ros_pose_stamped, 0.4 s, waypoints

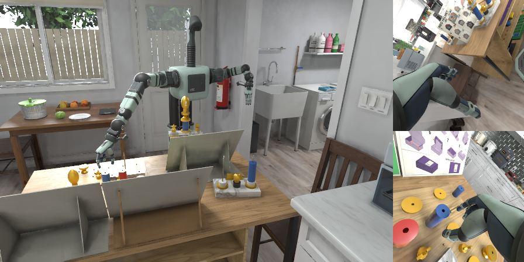R 424 -725 918, 19 1 -98, 10 -100 1, 34, tips 13 8 104, 13 71 105, 5 36 62, -8 34 55. L 217 400 1048, 1 1 -100, -77 64 0, 81, tips 13 10 103, 18 -89 104, 3 -90 105, -11 -90 102. Base. Camera 1609 -962 1507, -79 51 -34, 54 84 1
right_pose: {position: {x: 0.4242, y: -0.7253, z: 0.9176}, orientation: {x: -0.994, y: -0.048, z: -0.096, w: 0.001}}
right_gripper: {position: 0.0335}
right_thumb: {thumb_x: 0.0125, thumb_y: 0.0076, thumb_z: 0.1041}
right_index: {index_x: 0.0126, index_y: 0.0713, index_z: 0.1053}
right_middle: {middle_x: 0.0054, middle_y: 0.0361, middle_z: 0.0624}
right_ring: {ring_x: -0.0081, ring_y: 0.0339, ring_z: 0.0552}
left_pose: {position: {x: 0.2174, y: 0.4002, z: 1.0480}, orientation: {x: -0.426, y: 0.905, z: 0.003, w: 0.004}}
left_gripper: {position: 0.0806}
left_thumb: {thumb_x: 0.0126, thumb_y: 0.0103, thumb_z: 0.1033}
left_index: {index_x: 0.0177, index_y: -0.0890, index_z: 0.1043}
left_middle: {middle_x: 0.0034, middle_y: -0.0895, middle_z: 0.1053}
left_ring: {ring_x: -0.0106, ring_y: -0.0901, ring_z: 0.1021}
base: {forward: 0.0000, left: 0.0000, turn_left: 0.000}

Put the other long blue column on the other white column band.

right_pose: {position: {x: 0.4461, y: -0.7362, z: 0.9040}, orientation: {x: -0.994, y: -0.048, z: -0.096, w: 0.002}}
right_thumb: {thumb_x: 0.0126, thumb_y: 0.0077, thumb_z: 0.1041}
right_index: {index_x: 0.0126, index_y: 0.0717, index_z: 0.1053}
right_middle: {middle_x: 0.0054, middle_y: 0.0361, middle_z: 0.0617}
right_ring: {ring_x: -0.0082, ring_y: 0.0340, ring_z: 0.0550}
left_pose: {position: {x: 0.2177, y: 0.4001, z: 1.0480}, orientation: {x: -0.426, y: 0.905, z: 0.003, w: 0.004}}
base: {forward: 0.0000, left: -0.0001, turn_left: 0.000}
